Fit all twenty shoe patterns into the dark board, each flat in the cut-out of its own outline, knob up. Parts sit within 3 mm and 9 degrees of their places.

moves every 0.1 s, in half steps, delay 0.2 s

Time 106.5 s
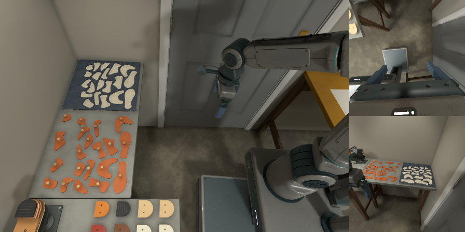C557 R551651359500600500505500600110e607551306

hold
B500500498
B500500493
B500500484
B500500475
B500500466
R501500501 B500500460
B500500453
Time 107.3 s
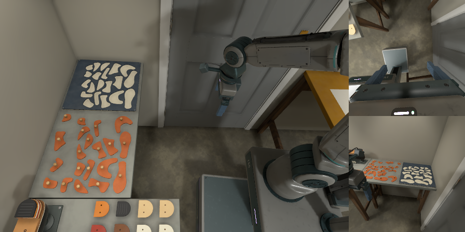C557 R553651362500600500509500600110e608551306

B500500447
B500500440
B500500434
B500500429
R502500501 B500500424
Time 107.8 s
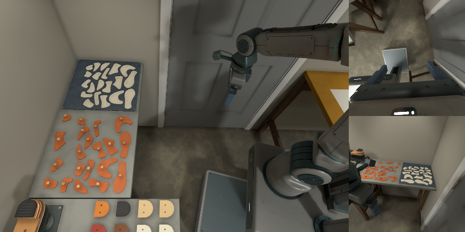C557 R565651375500600500526500597110e609551311

B500500420
B500500417
B500500415
B500500413
B500500411
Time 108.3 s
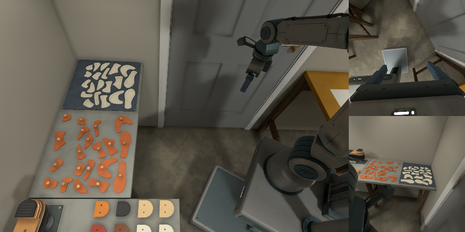C557 R589651390500600500551500586110e614551317

B500500410
B500500411
B500500413
B500500415
B500500417
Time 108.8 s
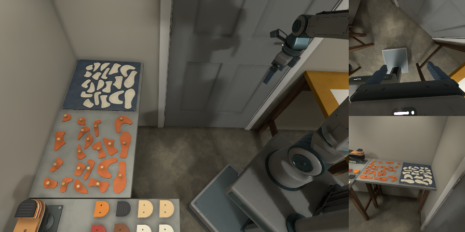C557 R620651399500600500575500566110e621551322

B500500420
B500500425
B500500430
B500500436
B500500442
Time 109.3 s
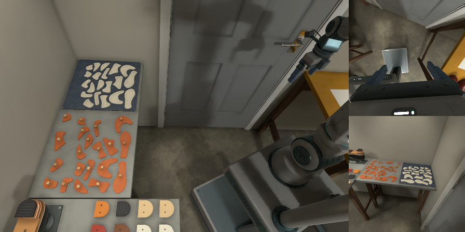C557 R650651399500600500591500541110e628551324

B500500448
R498500501 B500500455
B500500462
B500500470
B500500478
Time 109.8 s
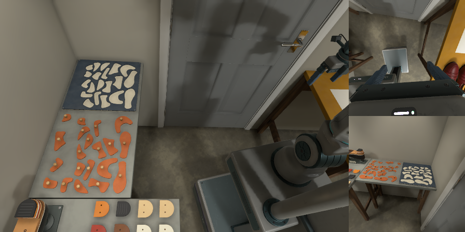C557 R670651394500600500598500522110e634551325

B500500486
R498500501
B502500502
B506500511
B512500520
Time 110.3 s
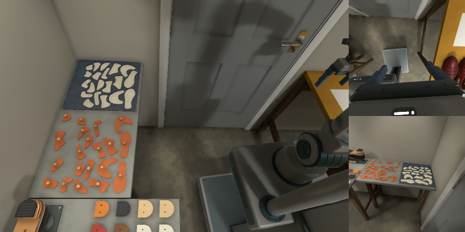C557 R677651391500600500599500515110e636551325

B518500529
B523501537
R498500501 B527501545
B532502551
R498500501 B536502556
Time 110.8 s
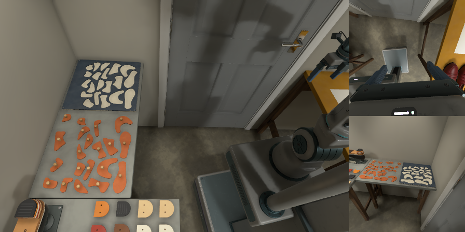C557 R668651400500600500598500522110e632551331

R499500503 B540502562
B544503567
B547503574
B549504578
R498500500 B551504581
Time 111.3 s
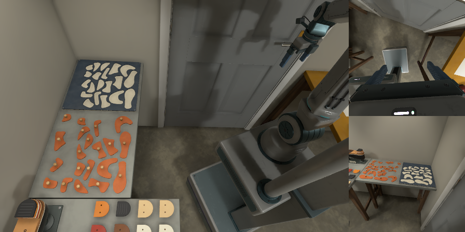C557 R637651427500600500590500544110e617551353

B553504583
B555505585
B556505587
B556505587
B555505584
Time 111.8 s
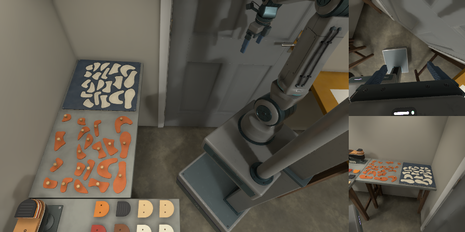C557 R596651446500600500575500567110e598551369

B554505584
B553505582
B551504579
B549504575
B546504571
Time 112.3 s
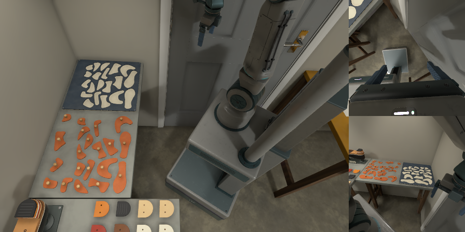C557 R538651455500600500548500588110e563551383

B543503567
B539503560
B536503554
B531502548
B526502539
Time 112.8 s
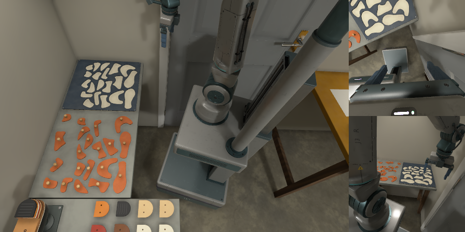C557 R499651449500600500527500596110e543551385

B521501531
R504500501 B517501525
R501500501 B512501517
B506501510
hold
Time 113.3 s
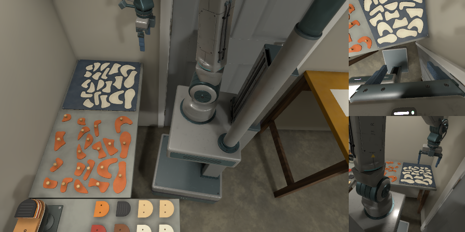C557 R476651441500600500513500599110e529551384

hold
R501500501
hold
hold
B500500500 E508504
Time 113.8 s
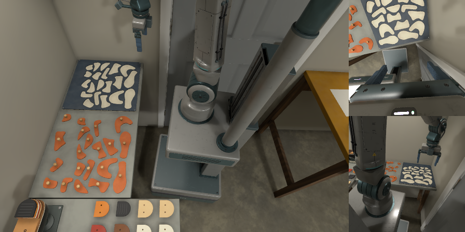C557 R474651441500600500511500599110e527551384

E532517
E564533
E591547
E601552
E589546
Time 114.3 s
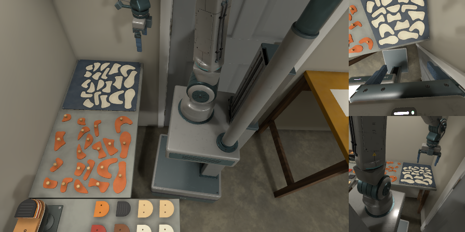C557 R474651441500600500511500599110e527552384

E559531
hold
hold
hold
hold
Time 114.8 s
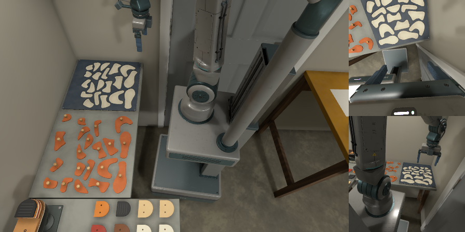C557 R474651441500600500511500599110e527552384

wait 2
R491506490500496500484
R482514480500494500471
R470526462500490500500
R460534448500486500487
R448544435500484500500
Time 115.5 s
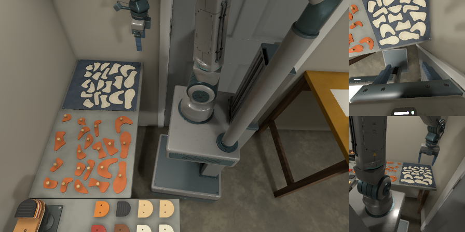C557 R472652439500600500509500600081e526552384

R442548428500484500486
R439552425500484500500
R440552425500484500487
R439552423498484500500
R439552423498484500487
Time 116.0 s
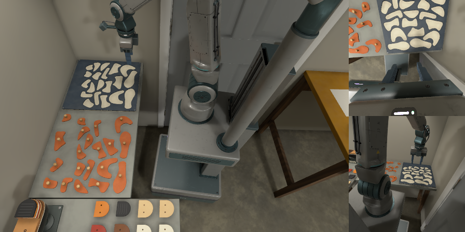C557 R457665421500600500494500600042e515554382

R440552425500486502500
R440552425500486502500
R440552425500484500500
R438552425498484500500
R438550425498484500500
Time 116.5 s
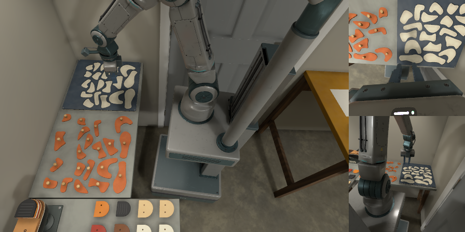C557 R443677403500600500482500598028e502558379

R440550425500484502500
R441552422500484500500
R439552423500484500500
R438552425498484500500
R440552427499484502500
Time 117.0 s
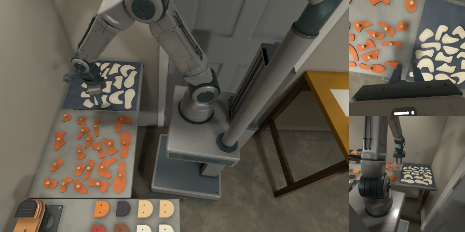C557 R427690383500600500468500595028e485567373

R443552430500486502500
R448552435500486500500
R459548446500486500500e459548469
R470540464499488502500e469538477
R482528478499490502500
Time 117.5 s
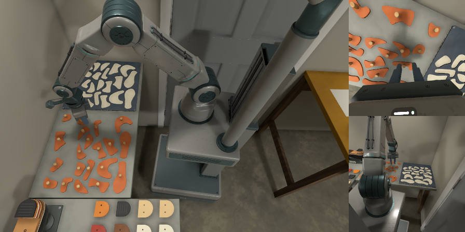C557 R410705363501600500454500589028e468582363

R491518490500494500500
R497510497
hold
hold
hold
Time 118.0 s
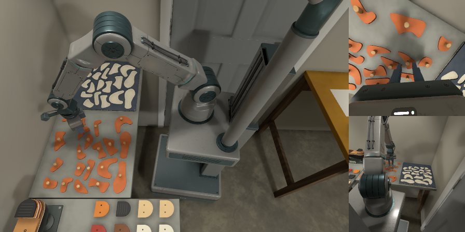C557 R407711359500600500449500586028e465586360

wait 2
R503504503
R506508507
R506512507
R503516505
R503520503
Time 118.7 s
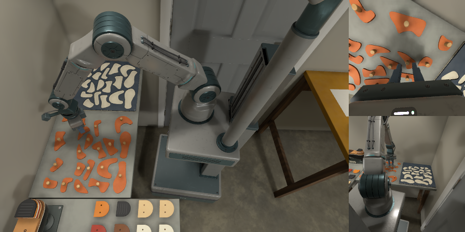C557 R408712359500600500449500586028e464587361

R502522501
R500518500
R500512500
R500506500
hold
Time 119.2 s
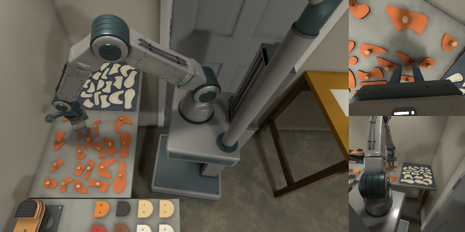C557 R408716360500600500449500586028e462589361

hold
R500498500500500500472
hold
R500500500
hold
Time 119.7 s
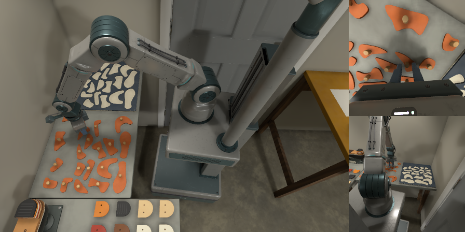C557 R408717360500600500449500586013e462590361

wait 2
R500482500
R500466500
R499454504500508500500
R500458508500518500500
R498470517500530500500
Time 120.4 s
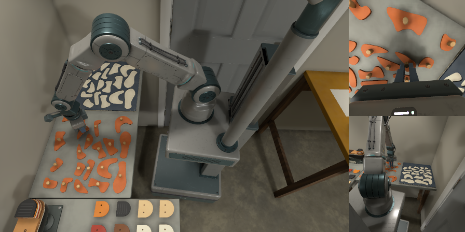C557 R408714360500600500449500586011e464588361

R498484523500538500500
R498494532500540500500
R497498538500540500500
R498500540500542500500
R496500540500542500500
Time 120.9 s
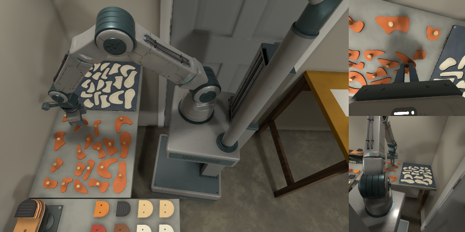C557 R408707365500600500473500596011e467584362

R495500538500540500500
R496500540500540500500
R498500540500540500500
R498500540500542500500
R498500540502542500500
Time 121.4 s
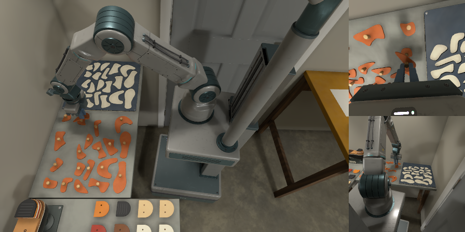C557 R407707375500600500510500600011e466585364

R496500540502540500500
R495500538500540500500
R495500538500540502500
R496500540500542500500
R498500540500542500500
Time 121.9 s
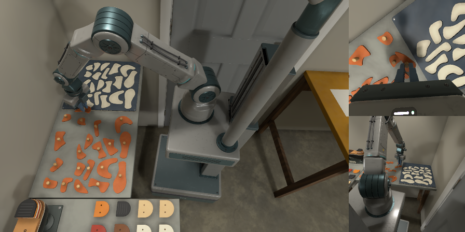C557 R406707385500600500545500589011e464586365

R498500540500540500500
R498500540500540500500
R496500540500540500500
R495500538500540500500
R497500538500542500500e491514498
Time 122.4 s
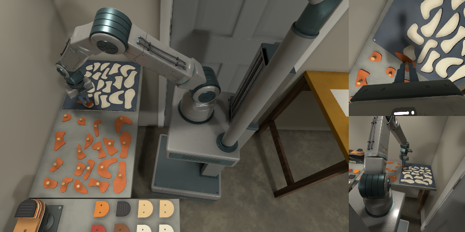C557 R405707396500600500575500566011e462588367

R498500540500542500500e489514499
R496500540502540500500e491514504
R496500540502540500500e490512509
R498500540500540502500e490512509
R498498540500542502500e490512509
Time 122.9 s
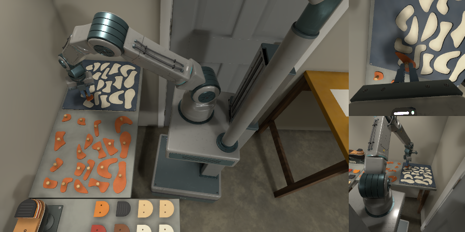C557 R404707406500600500594500535011e460592369

R498500540500542500500
R495500538500540500500
R495500538500540500500
R497500538500540500500
R497502538500542500500
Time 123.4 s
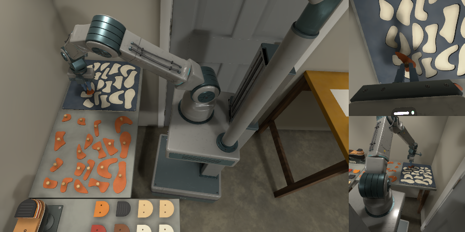C557 R404707416500600500600500498011e457595371

R497502536500540500500
R499506527500538500500
R499506519500532500500
R499506511500524500500
R500506506502514500500
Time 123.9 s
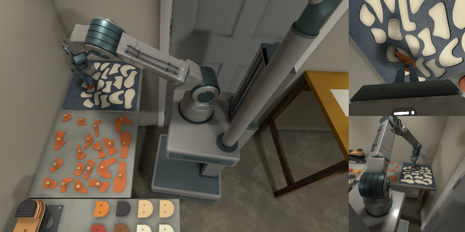C557 R403708425500600500593500463011e454599374

R501506504502508500500
R500504500
hold
hold
hold
